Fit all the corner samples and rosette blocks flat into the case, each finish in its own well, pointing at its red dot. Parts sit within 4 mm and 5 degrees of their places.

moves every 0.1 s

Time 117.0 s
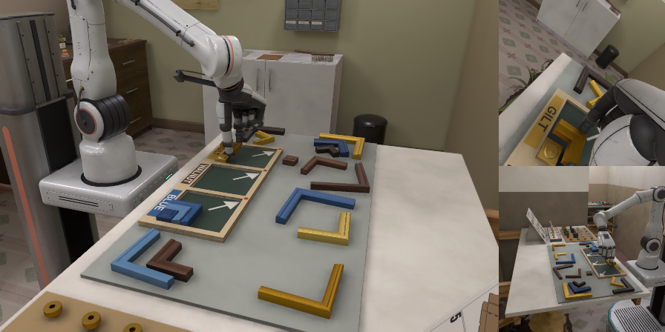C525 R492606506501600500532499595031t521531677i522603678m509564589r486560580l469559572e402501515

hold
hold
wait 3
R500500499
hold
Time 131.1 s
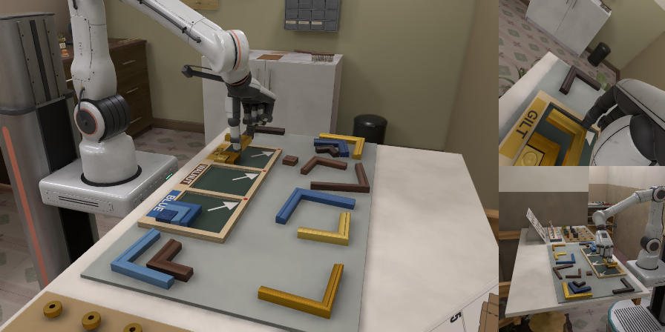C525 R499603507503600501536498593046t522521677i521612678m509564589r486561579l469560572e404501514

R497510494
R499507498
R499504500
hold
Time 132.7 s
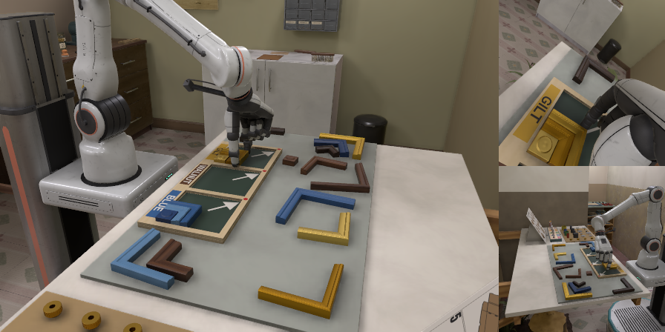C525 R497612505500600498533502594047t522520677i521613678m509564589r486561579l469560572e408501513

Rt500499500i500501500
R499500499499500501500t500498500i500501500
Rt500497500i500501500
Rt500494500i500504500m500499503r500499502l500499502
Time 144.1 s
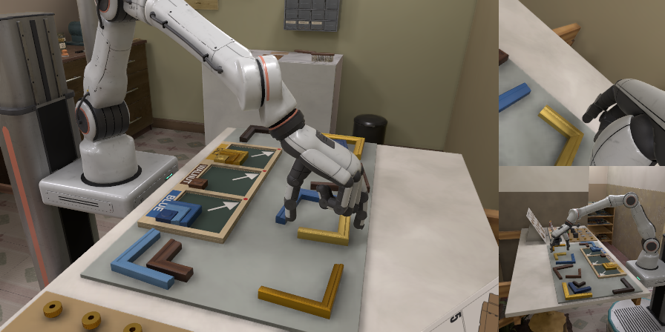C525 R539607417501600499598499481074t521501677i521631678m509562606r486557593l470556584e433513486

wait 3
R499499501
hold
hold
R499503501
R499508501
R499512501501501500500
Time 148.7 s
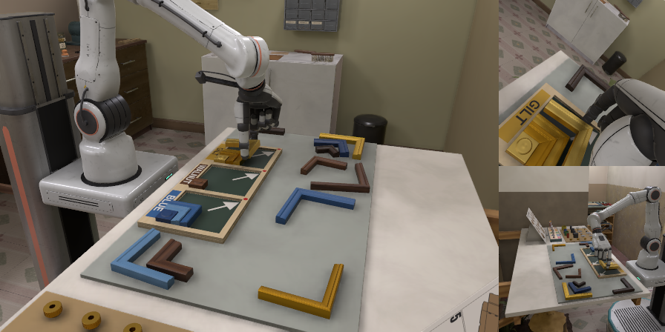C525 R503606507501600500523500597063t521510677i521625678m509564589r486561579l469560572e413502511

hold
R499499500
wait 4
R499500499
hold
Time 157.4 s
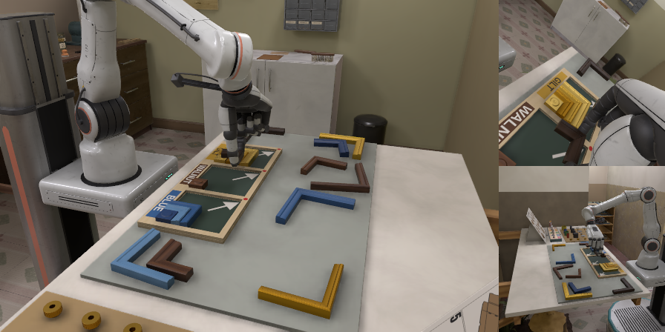C525 R493600476503600501522499598030t522532676i522602678m509564589r486560579l469559572e414503505

R462505474499506502500
R474509482499504503500
R487511490499502503500
R495512496
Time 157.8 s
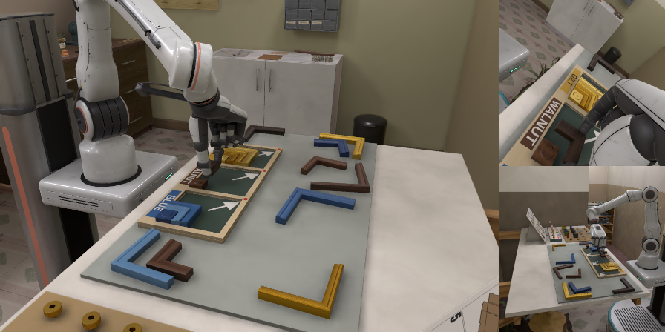C525 R480604468502600501529499596030t522532676i522602678m509564589r486560579l469559572e410502505

R499508499
R500504500
hold
hold
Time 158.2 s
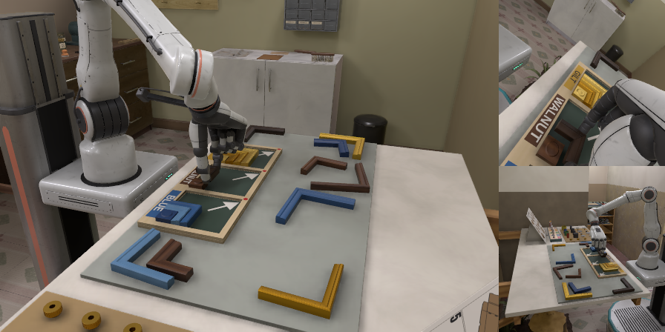C525 R480607467500600500529500596030t522532676i522602678m509564589r486560579l469559572e411502504

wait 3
R500500501
hold
hold
R500504500499500500500
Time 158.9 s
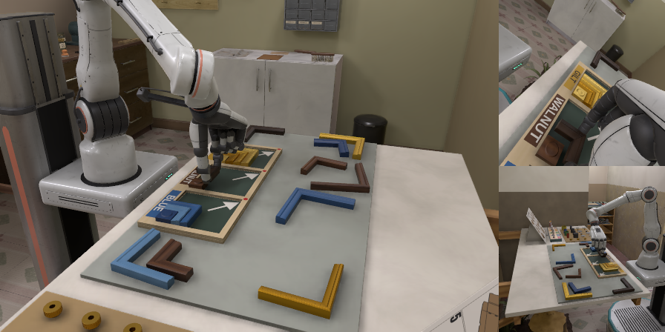C525 R480607468500600500529500596030t522532676i522602678m509564589r486560579l469559572e411502504

R500508500498500501500
R499510501498500501500
R499510501498500501500
R500508500
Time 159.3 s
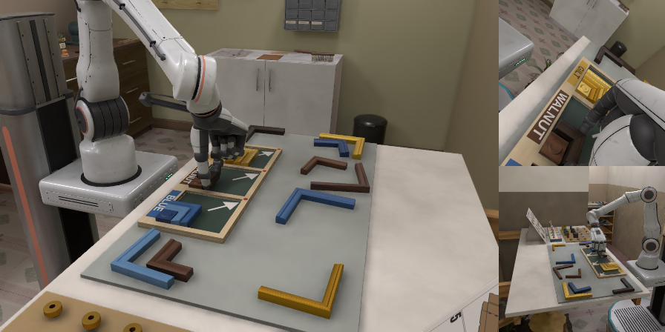C525 R480611468499600497529503596030t522532676i522602678m509564589r486560579l469559572e412502504

R500504500
R498501499
R497500499t500514498i501486498r500501500
R497499499t500505499i500495499
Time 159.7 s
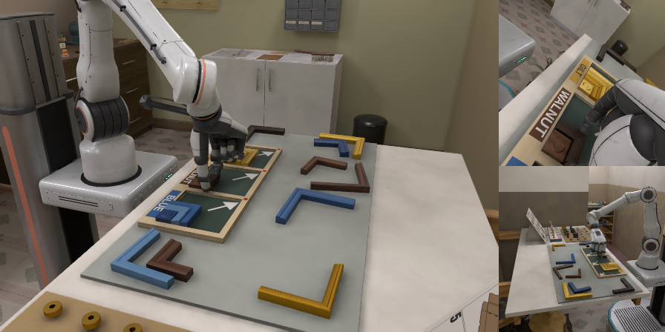C525 R480612467499600497529504596030t521532676i521602678m509564589r486560579l469559572e412502504

R497499499t500499500i500501500r500499500
R498500499499500500500r500499500
R499501500t501498500i501502500
Rt500498500i500502500
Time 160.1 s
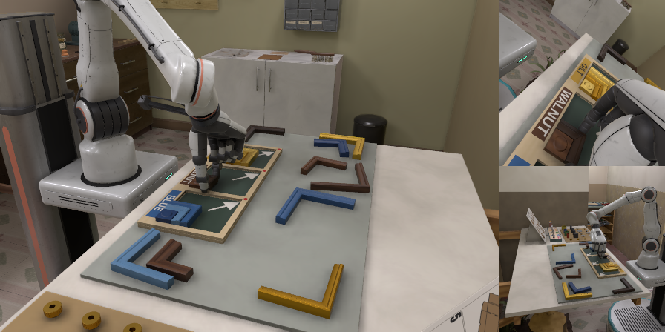C525 R479613467499600496529504596033t521530676i521604678m509564589r486560580l469559572e412502504

Rt500496500i500503500
Rm500499502r500500501l500499501
Rt500497500m500499507r500499506l501498505
Rm500499508r500499505l501496506
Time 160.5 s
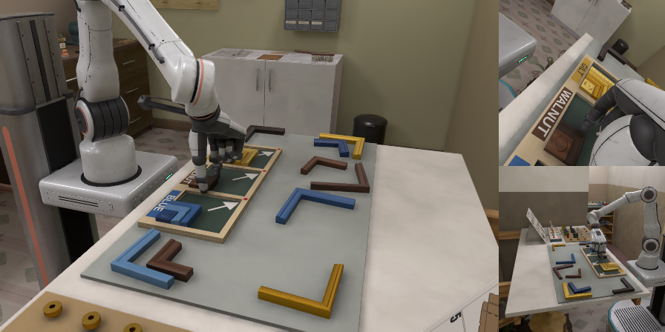C525 R479613467499600496529504596038t521526676i521607678m509563592r486559581l469558574e412502504

R499497500m500500509r500498509l501498507
R499494500m500500508
R500487500m499499507r499499506l501499504
R500481501499501500500t500498500i500503500l501500502
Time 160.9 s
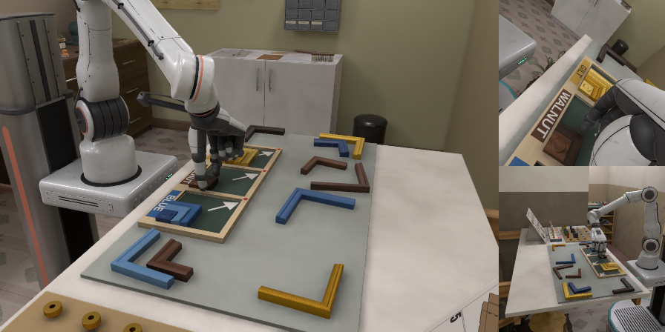C525 R479611467499600496529504596038t522525676i521607678m509563602r486557590l469556580e411502505

R502476502t500492500i500508500r500500503l501500503
R506476505500503500500t500487500i500513500m500500501
R516482514501508500500t500483500i500516500l500500502
R526488523501513500500t500484500i500515500
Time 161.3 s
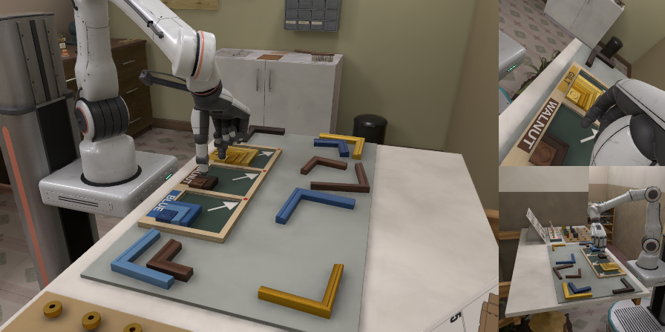C525 R483600470499600496535505594057t521513677i521621678m508562605r486557593l470555584e408501509

R536494531500518500500
R543498537500522499500
R545500539501523498500
R545500539501523498500
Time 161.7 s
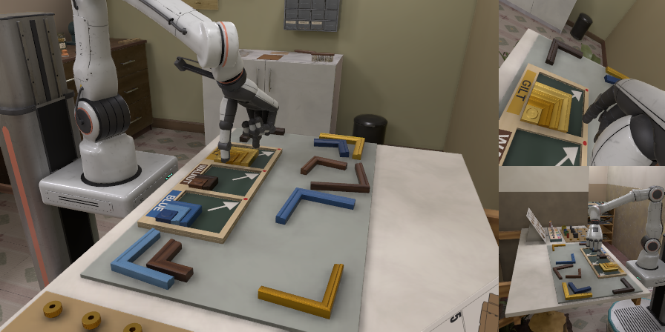C525 R498599483496600497558505581072t521502677i521630678m509562605r486557593l470555584e406501513

R546499540500523497500
R546499540500523496500
R544499539500523496500
R543500538500522496500
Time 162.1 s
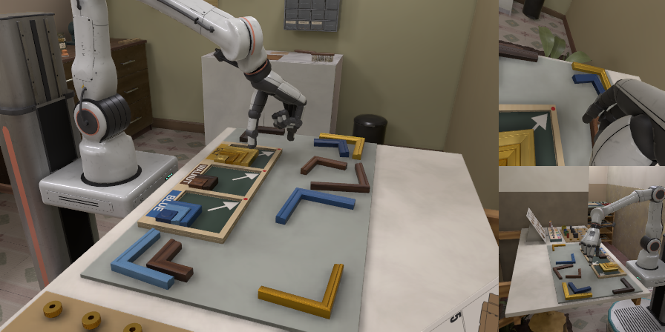C525 R520599502495600498585505553073t521502677i521630678m509562605r486557593l470555584e406501514

R541500535500520496500
R536500531500518496500
R534500530501518496500
R532502528500516497500
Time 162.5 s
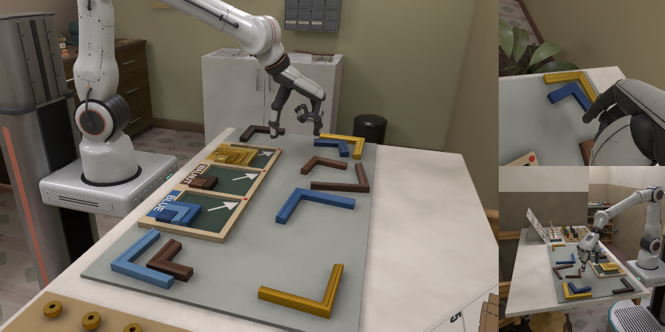C525 R537599517497600500597503526073t521502677i521630678m509562605r486557593l470555584e411502515

R531503527500515497500
R530505527500515497500
R530508527500515497500
R530511527499515498500
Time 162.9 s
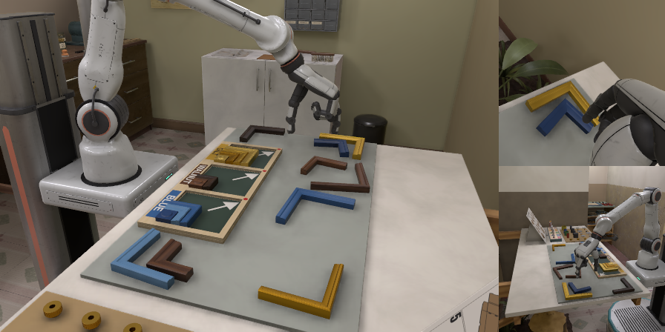C525 R551602529498600501600502503073t521502677i521630678m509562605r486557593l470555584e421503517

R530512526499515498500
R530512525500515497500
R523509519500512498500
R512505511499506499500
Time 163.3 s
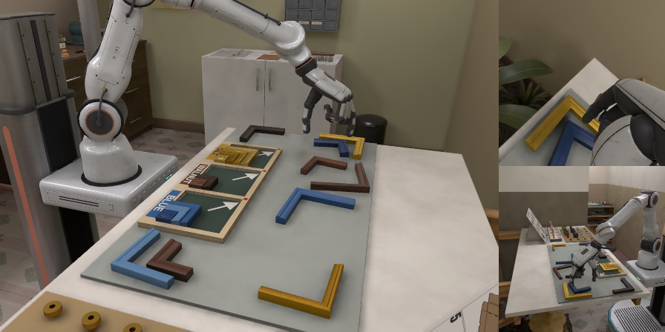C525 R563607540499600501598501482073t521502677i521630678m509562605r486557593l470555584e434508522

R504502504500503498500
R501500500500501498500
hold
hold
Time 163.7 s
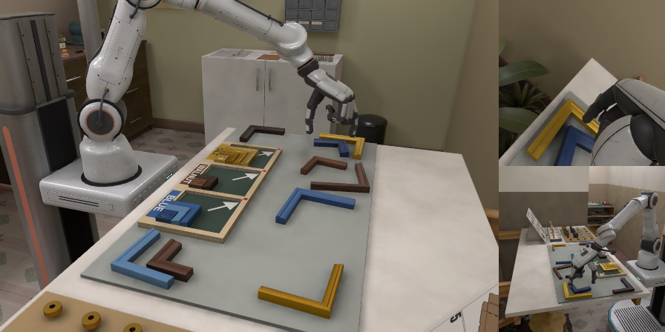C525 R565607541501600500598500479073t521502677i521630678m509562605r486557593l470555584e435508523

hold
R498499500
R498500500
R499504499
R499509499
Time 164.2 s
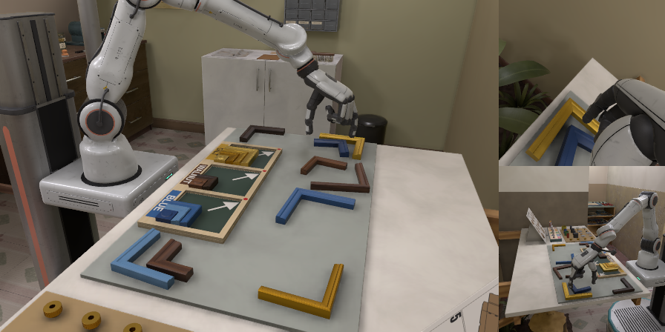C525 R565608541501600500598499479073t521502677i521630678m509562605r486557593l470555584e436508523

R499512499
R499512500
R499509499
R499506499t500504500i500497500
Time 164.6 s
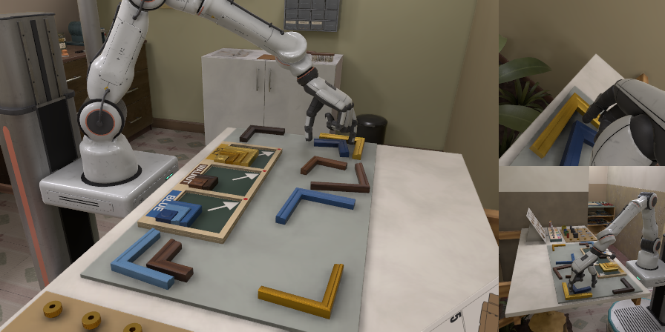C525 R565614541500600500598500480073t521502677i521630678m509562605r486557593l470555584e438509523

R499503499t500506500i500495500
R498502499t500506500
R499500499t500505500i500495500
R500499499i500497500
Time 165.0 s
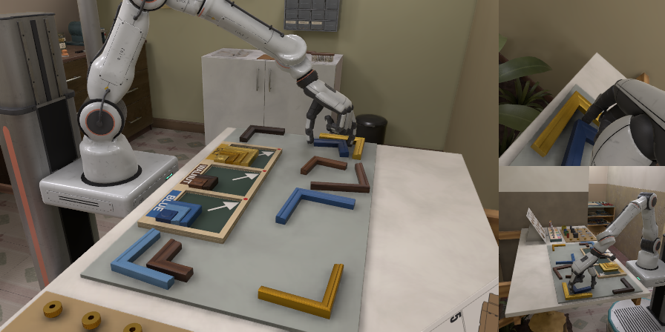C525 R565615541501600500598500479065t522507676i521626678m509562605r486557593l470555584e438509524

Rt500510500i500490500m500500497r500501497l501501498
Rt500517500i501483500m500499495r500500496l501501496
Rt500519500i501482500r500500496
Rt501520500i502480500m501500495r500500496l501501496
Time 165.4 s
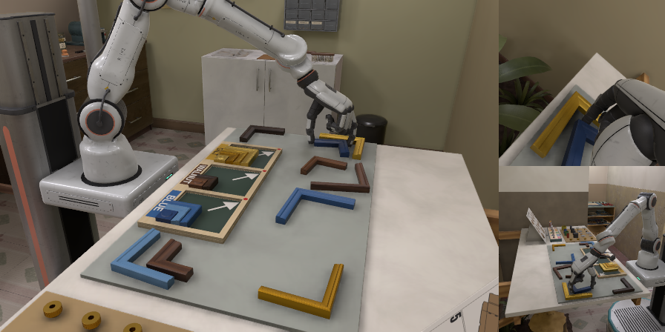C525 R565615541501600500598499479062t521509677i521624678m509561601r486557590l470556581e438510524

Ri501481500m501500495r499500496l501501497
Rt501519499r499500496l501501497
Rm500500496r500501496l500501497
R498498499t501520499i501480499m500500496r500501496l500501497
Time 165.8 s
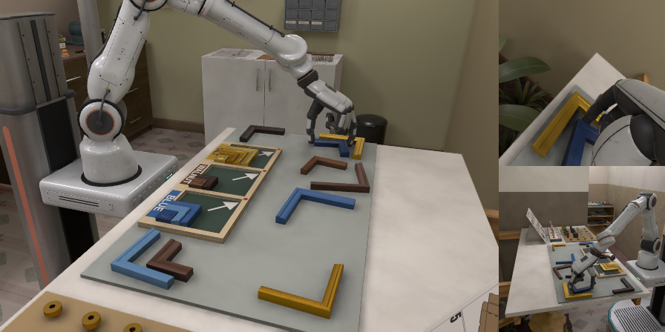C525 R565615541501600500598500479062t521509677i521624678m509561596r486557586l470557577e438510524

hold
Rt501519499m500501496r499501497l500501497
Rt500518500i501482500
Rt500517500i501483500m500502498r500502498l500501498
